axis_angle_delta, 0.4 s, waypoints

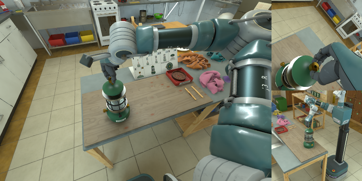R 502 -50 302, 1 0 -100, 95 31 1, 17, tips 15 29 124, 23 62 125, 6 60 125, -10 43 56, -22 42 51. Base. Head -20 48. Camera 128 -30 622, 63 -23 -74, -34 -94 0

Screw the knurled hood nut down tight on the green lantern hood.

position: 0.3 -0.2 -1.0; rotation: 0.84 0.46 -0.28 0.1; gripper: 0.1; thumb: 0.1 0.9 -0.2; index: -0.1 -0.6 -0.2; middle: 0.0 -0.3 -0.1; ring: 0.0 0.0 0.0; little: 0.1 -0.1 0.1
base: 0.0 0.0 0.0
